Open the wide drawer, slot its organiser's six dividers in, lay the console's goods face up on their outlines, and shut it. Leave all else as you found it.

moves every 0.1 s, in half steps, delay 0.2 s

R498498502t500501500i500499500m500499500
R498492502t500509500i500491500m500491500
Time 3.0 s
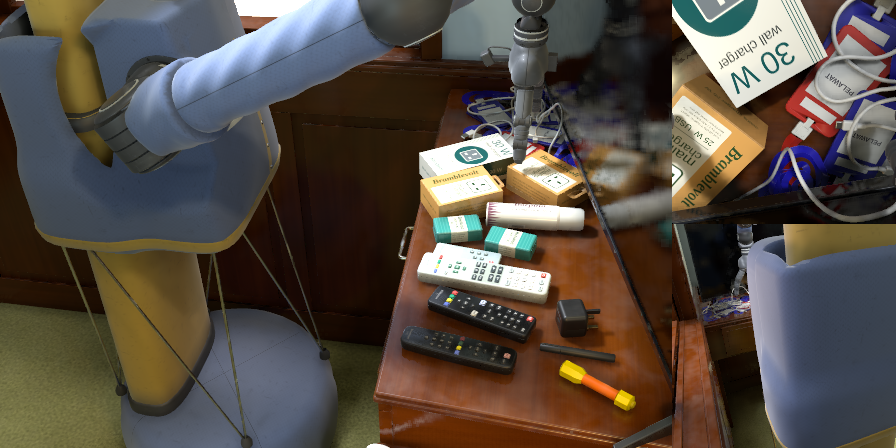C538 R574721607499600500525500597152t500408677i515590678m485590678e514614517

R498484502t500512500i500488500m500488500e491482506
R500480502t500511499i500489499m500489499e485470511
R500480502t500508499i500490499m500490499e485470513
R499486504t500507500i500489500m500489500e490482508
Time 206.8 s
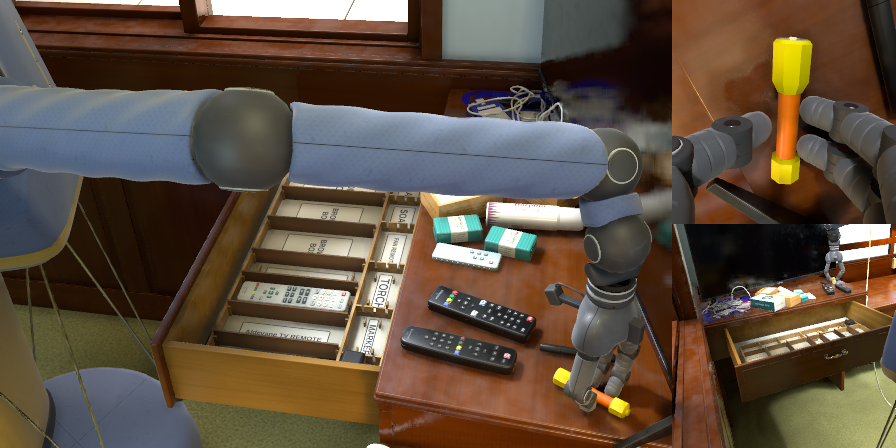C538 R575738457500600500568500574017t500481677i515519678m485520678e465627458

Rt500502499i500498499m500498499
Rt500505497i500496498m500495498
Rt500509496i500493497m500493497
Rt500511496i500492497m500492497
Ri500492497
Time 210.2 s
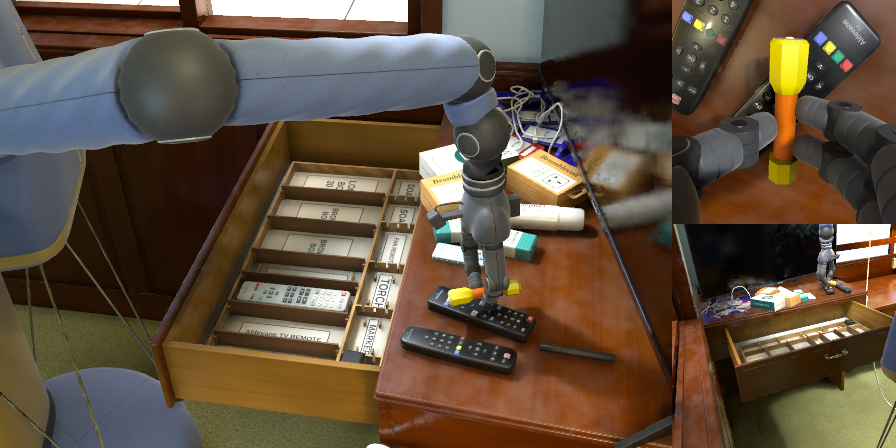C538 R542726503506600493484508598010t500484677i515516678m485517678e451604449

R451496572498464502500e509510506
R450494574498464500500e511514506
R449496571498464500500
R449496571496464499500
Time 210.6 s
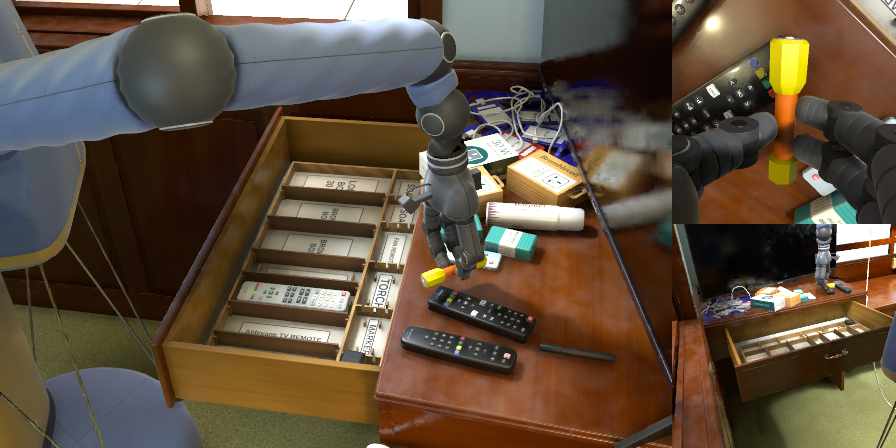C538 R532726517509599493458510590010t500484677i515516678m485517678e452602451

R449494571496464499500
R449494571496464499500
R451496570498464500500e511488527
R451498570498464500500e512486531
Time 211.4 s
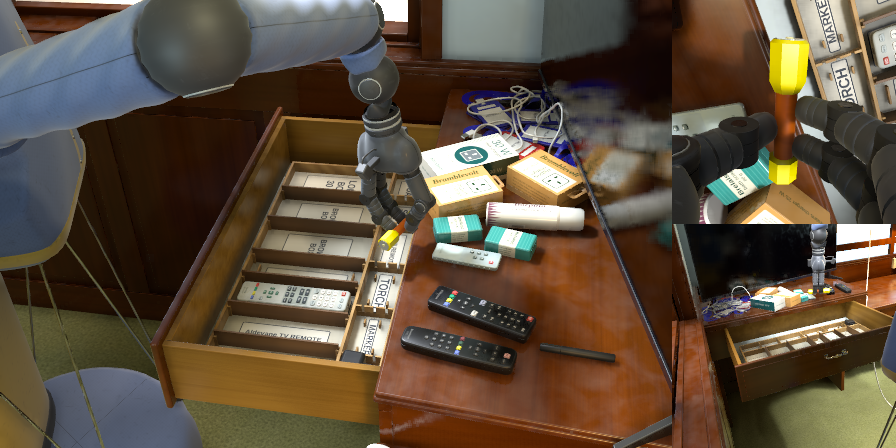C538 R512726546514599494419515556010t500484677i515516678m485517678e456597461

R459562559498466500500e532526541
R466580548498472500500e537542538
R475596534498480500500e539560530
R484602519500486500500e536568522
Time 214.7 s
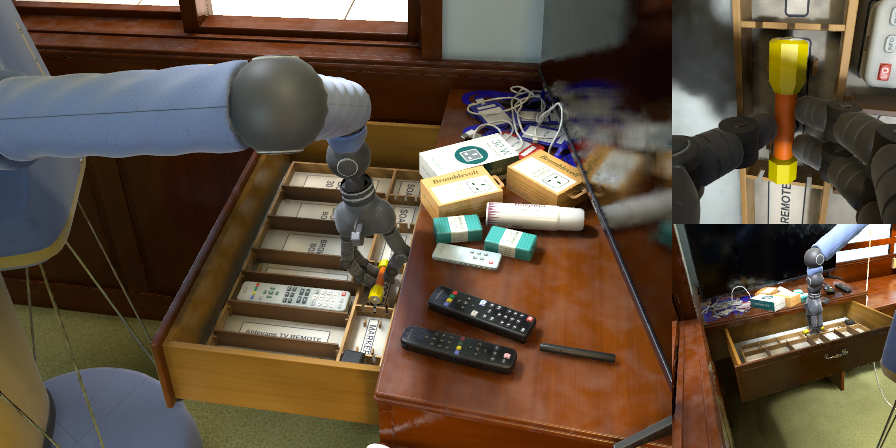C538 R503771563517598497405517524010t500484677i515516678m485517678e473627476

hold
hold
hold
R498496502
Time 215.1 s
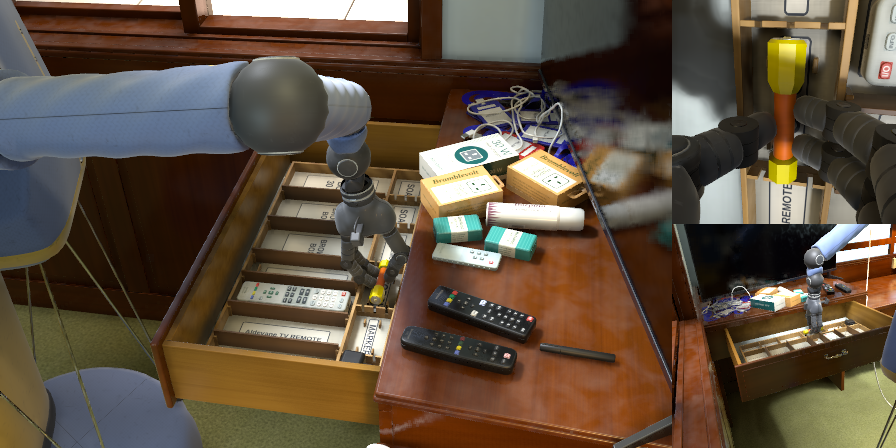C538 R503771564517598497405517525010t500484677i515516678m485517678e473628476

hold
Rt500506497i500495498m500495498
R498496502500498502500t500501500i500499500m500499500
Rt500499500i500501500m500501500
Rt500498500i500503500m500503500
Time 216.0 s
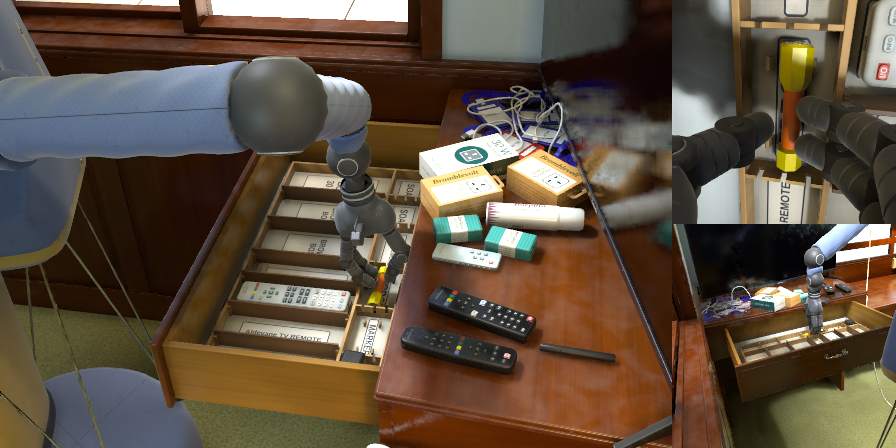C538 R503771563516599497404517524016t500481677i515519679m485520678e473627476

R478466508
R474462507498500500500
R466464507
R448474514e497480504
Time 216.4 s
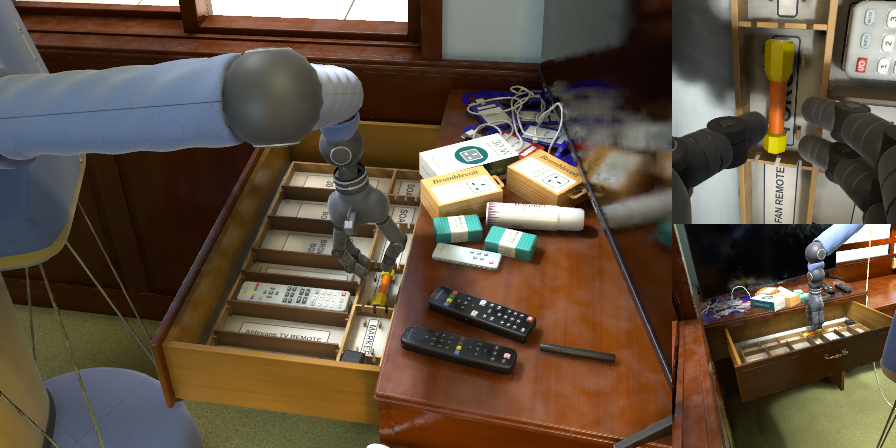C538 R500764564517599497404517524023t500477677i515522679m485522678e472624475

R442488515e502490513
R455500511
R476504507
R491504502
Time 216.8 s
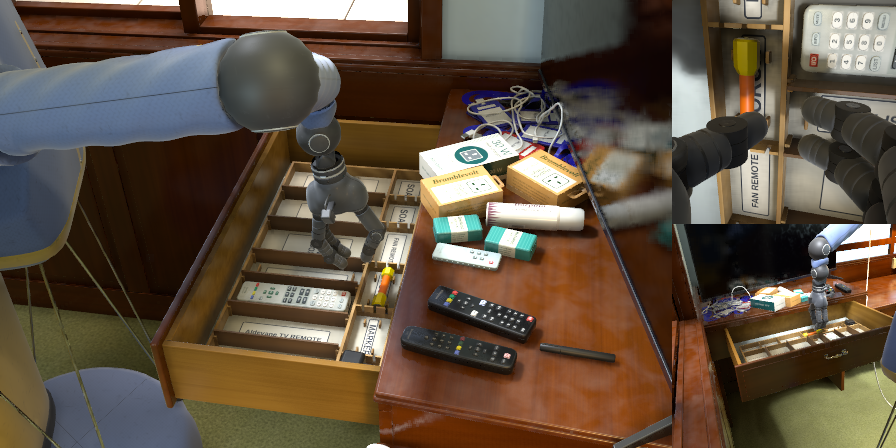C538 R490760566517598496404518524023t500477676i515522679m485522678e472620476

hold
hold
R498496502
hold
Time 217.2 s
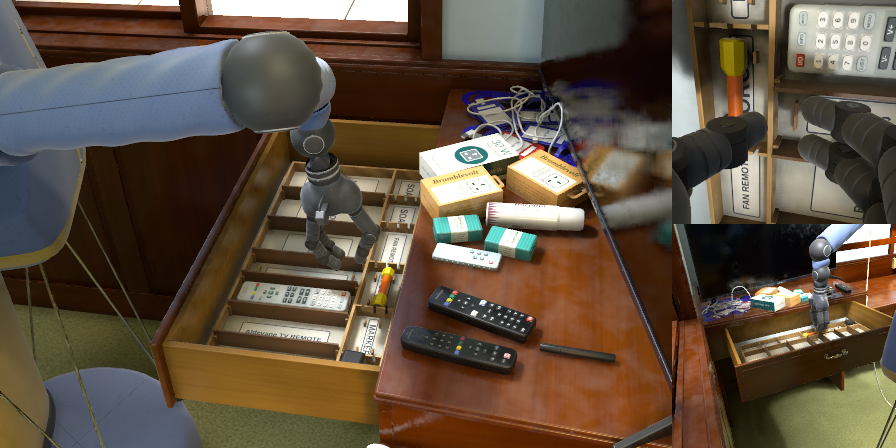C538 R488761567517598496404517524023t500477676i515522679m485522678e472620477

hold
R497496504
hold
hold
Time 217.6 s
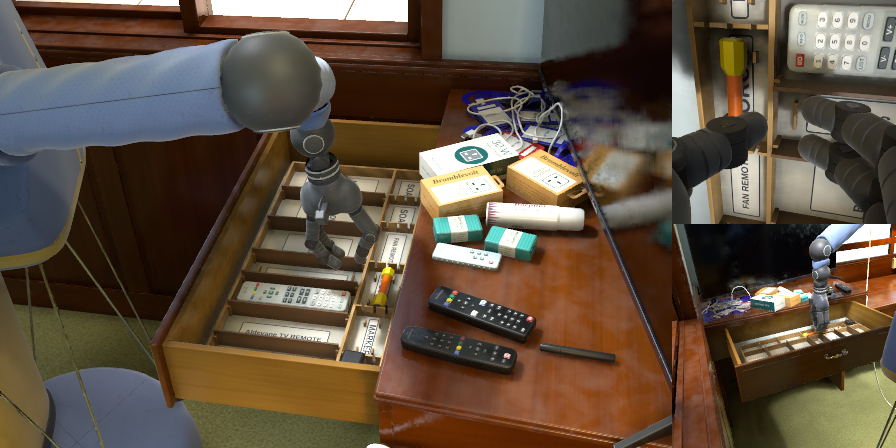C538 R488761567517598496404517524023t500477676i515522679m485522678e472620477

hold
hold
hold
hold
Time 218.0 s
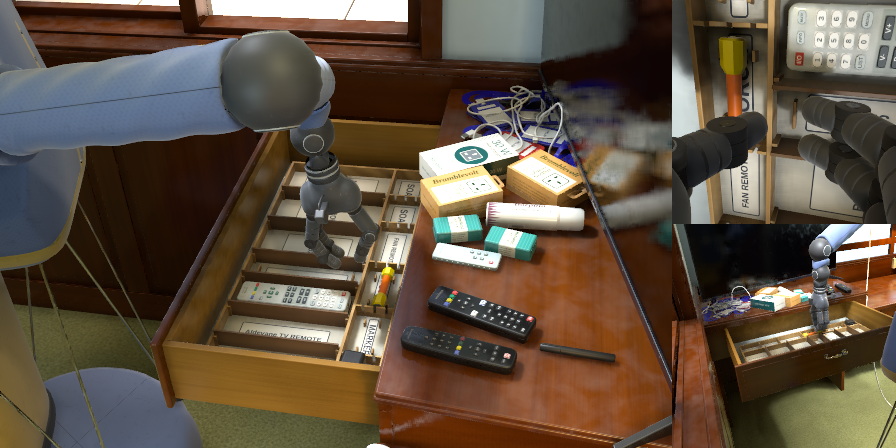C538 R488761567517598496404517524023t500477676i515522679m485522678e472620477

Rt500498501i500502500m500502500
Rt500483505i500517504m500517504
Rt500459507i500542506m500542506
Rt500442501i500553502m500553502
Rt500448495i500548496m500548496
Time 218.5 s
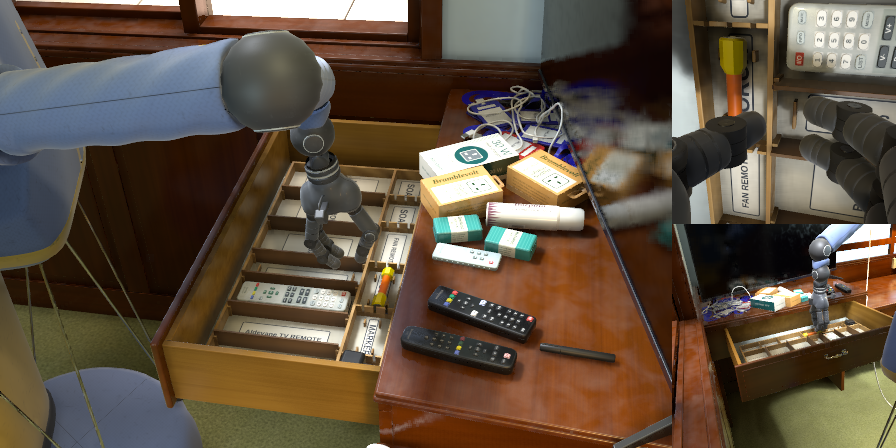C538 R488761567517598496404517524041t500467680i515531681m485531681e472620477

Rt500468493i500533493m500532493
Rt500486495m500517495
hold
Ri500502499
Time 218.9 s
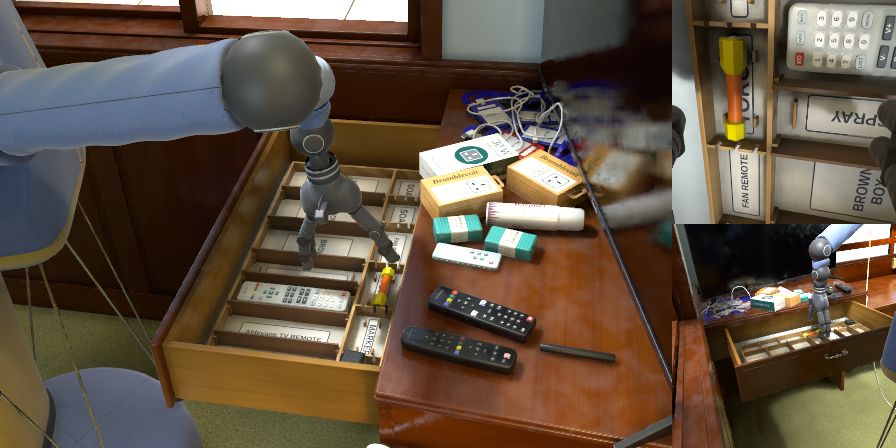C538 R488761567517598496404517524149t500412678i515583681m485583680e472620477

R498488502t500500499
R498468502500502500500t500501500
R500440502
R499414504500504500500e478446487
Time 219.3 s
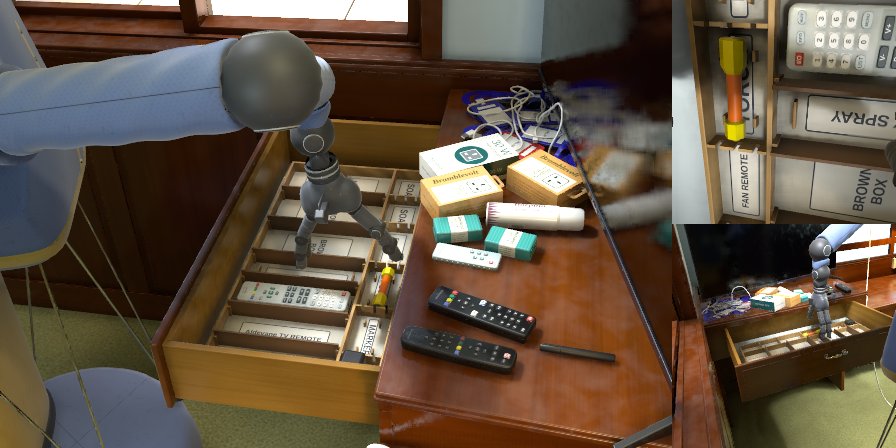C538 R488760567517598496404517524152t500408676i515590678m485590678e472620477

R502396500500506500500e471434484
R510388492502510502500t500499500e463434472
R521402478502516502500t500508500i500492500m500492500
R536430462502522502500t500513500i500488500m500488500
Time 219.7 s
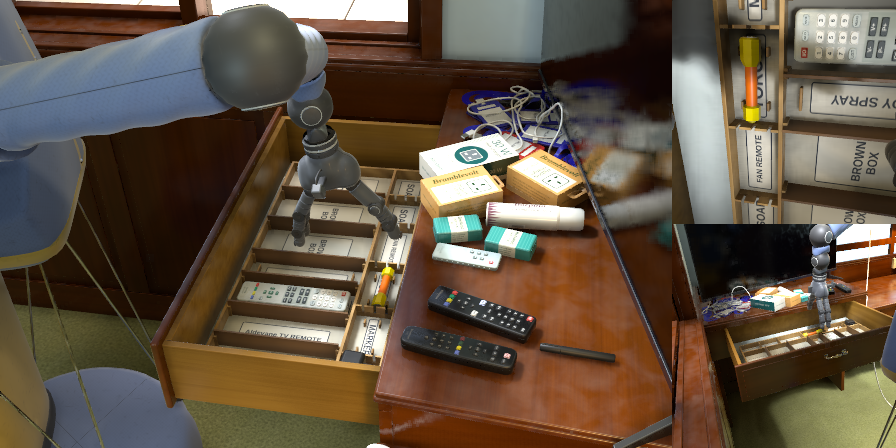C538 R489745567517598496405517526152t500409676i515590678m485590678e467609475

R546456454502526502500t500512500i500489500m500488500
R551474449502528502500t500509500i500489500m500489500
R552484447502528500500t500507500i500489500m500489500
R552490447502530500500t500506500i500489500m500489500e486510467
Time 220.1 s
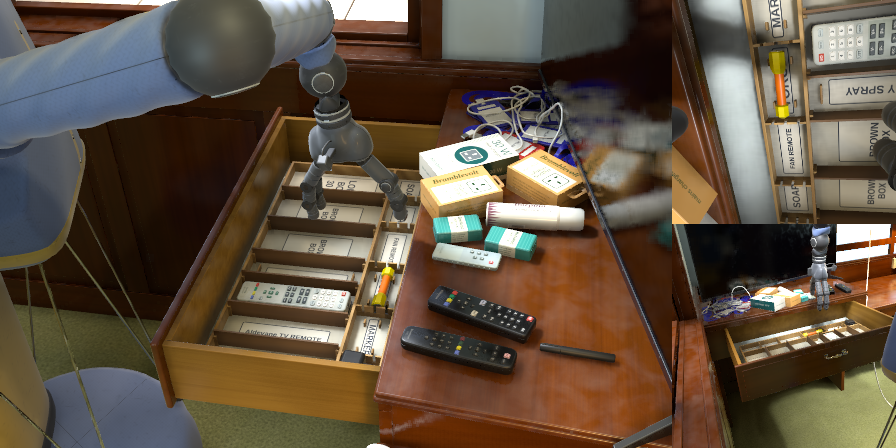C538 R496729560515599496410515540136t500420677i515579678m485579678e461602466

R552492447502530500500t500506500i500489500m500489500e488510471
R552494447502528500500t500506500i500489500m500489500e490512471
R552496445502528500500t500507500i500489500m500489500
R554494444502528500500t500508500i500489500m500489500
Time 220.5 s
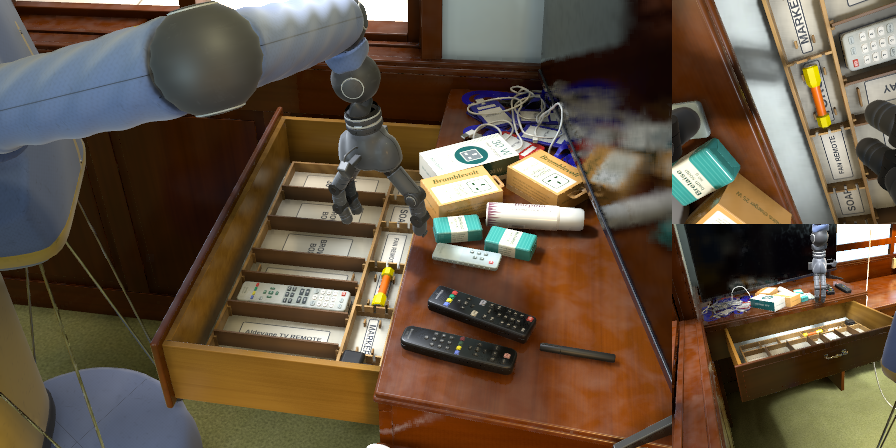C538 R507727548512599495420513559115t500428677i515566678m485566678e457603459

R552494443502528500500t500509500i500489500m500488500
R552494445502528500500t500509500i500489497m500488496
R552496447502528500500t500509500i500488492m500488491e497514487
R554496446502528500500t500509500i500488487m500488485e500514492
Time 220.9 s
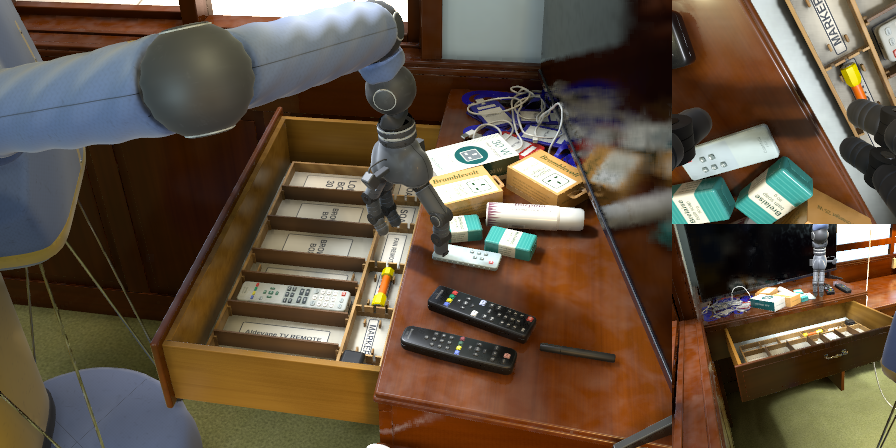C538 R518727536509599495433510574093t500437677i515553678m485552678e455606453

R552494447502528500500t500509500i500488485m500489486e500514492
R552494445502530500500t500511493i500489489m500490490e502514492
R552494445502530500500t500512489i500490495m500490496
R552494443500528500500t500512484i500491498m500492499
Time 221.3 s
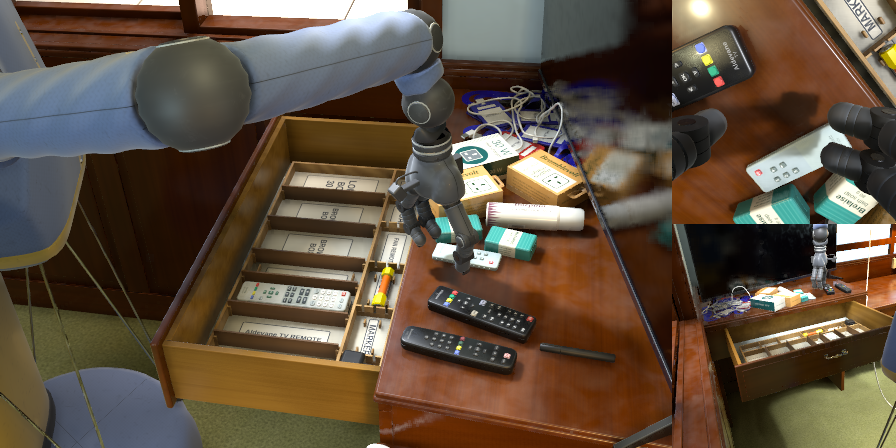C538 R530726525507600495450508586066t500448677i515537666m485536664e454608451

R554494444500528500500t500512488i500494500
R554494446502528500500t500509492i500497500
R552494445502528500500t500507497i500499500
R552494445502528500500t500505499e510512510
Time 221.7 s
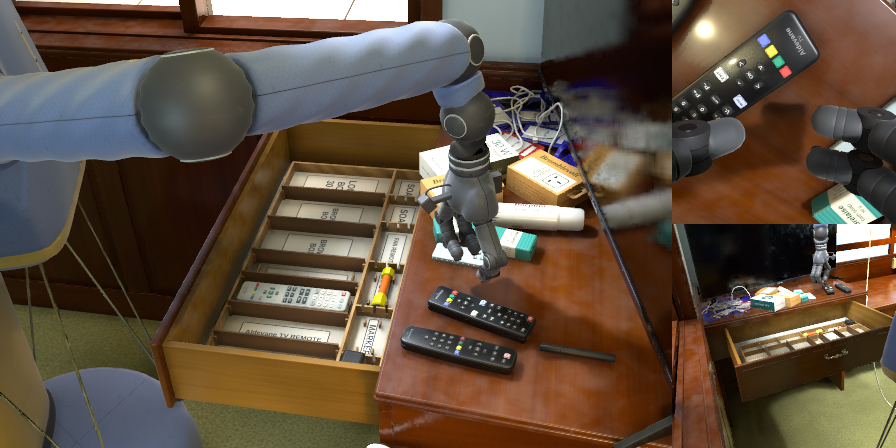C538 R541726513504600495469506595039t500464662i515526660m485526660e455611450

R552492445502528498500t500505500
R552492445500528498500
R552492445500528500500
R554494446502528500500
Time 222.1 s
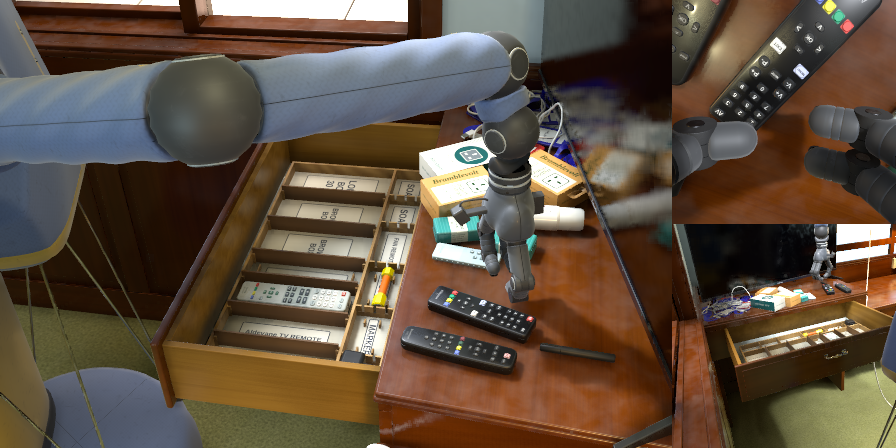C538 R552726501502600497489503599030t500472658i515525660m485525660e457613451

R552496447502528500500
R548498446502528500500
R542500455500526500500
R536504462500522498500
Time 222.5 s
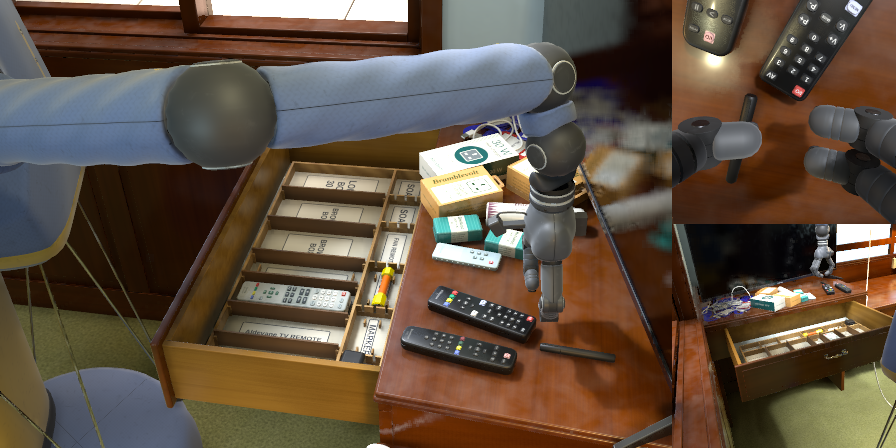C538 R564725489500600499510501600028t500474658i515525660m485525660e461617455

R526510473500516498500
R513516484500512500500
R505514495
hold
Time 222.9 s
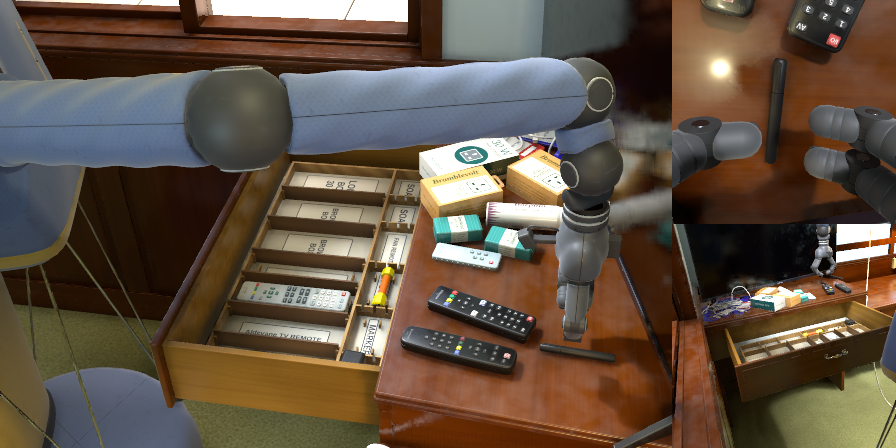C538 R572728481500600500527500596028t500474658i515525660m485525660e465623461

R496500501
hold
hold
R498498502500502500500
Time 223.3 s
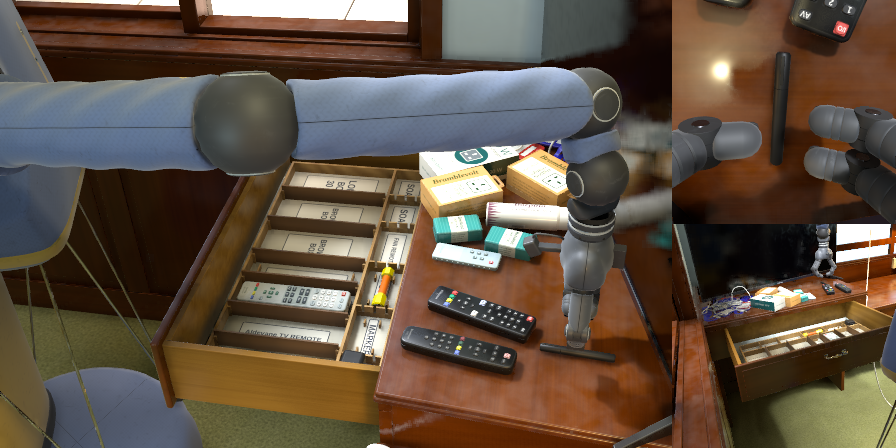C538 R572730480499600500528500596028t500474658i515525660m485525660e465623460

R498504502e504506509
R496506501
R494506501
R494508501500500498500
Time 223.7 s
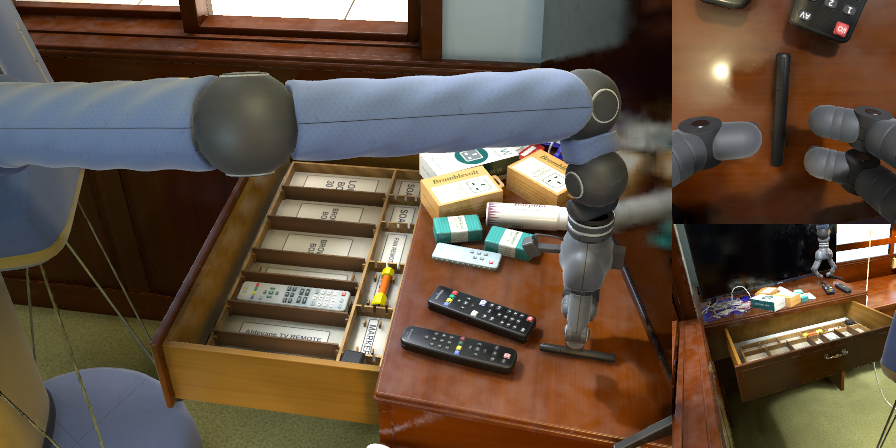C538 R572731480499600500529500596028t500474658i515525660m485525660e466623461

R494508501
R494508501
R495508503
R496508501
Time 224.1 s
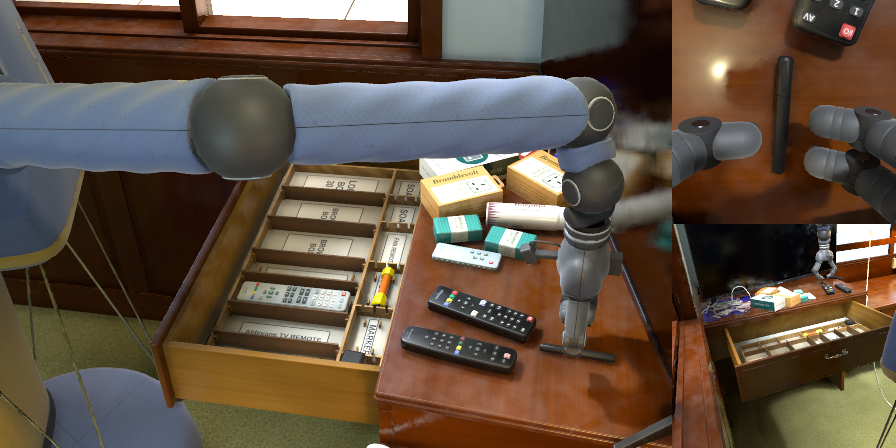C538 R572733480500600500529500596028t500474658i515525660m485525660e465624459

R496506501
R496506501
R496508501
R496508501
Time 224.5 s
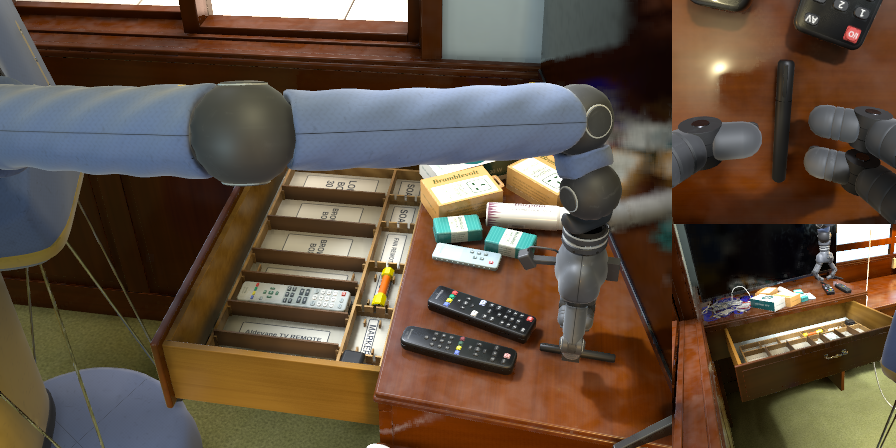C538 R571735480500600500529500596028t500474658i515525660m485525660e465625458

R496508501
R496508501
R496508501
R498508502
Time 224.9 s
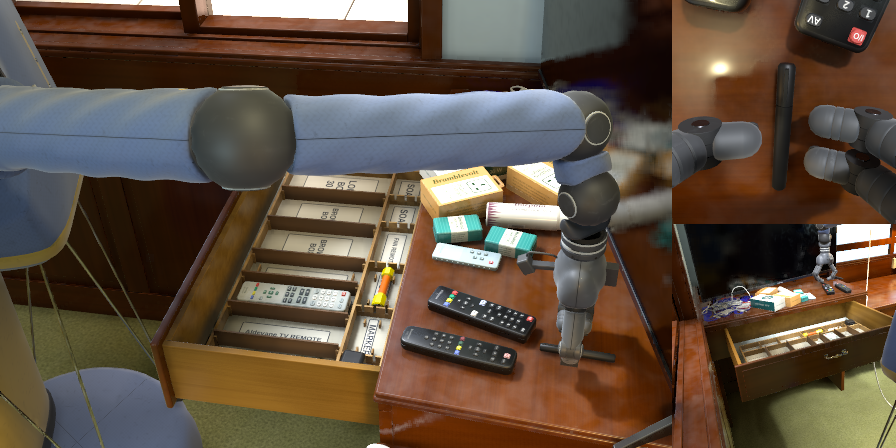C538 R571738480500600500529500596028t500474658i515525660m485525660e465627458

R498508502
R498508502
R498508502
R498508502
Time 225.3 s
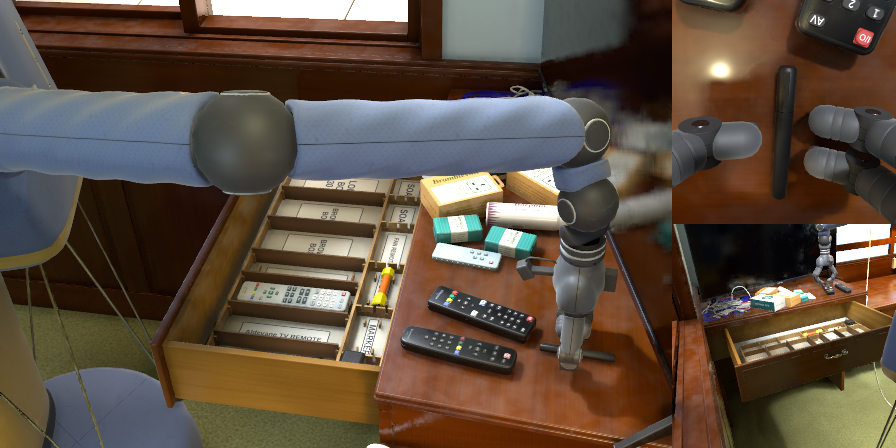C538 R571740480500600500529500596028t500474658i515525660m485525660e465628458

R498508502
R498508502
R498508502
R498508502
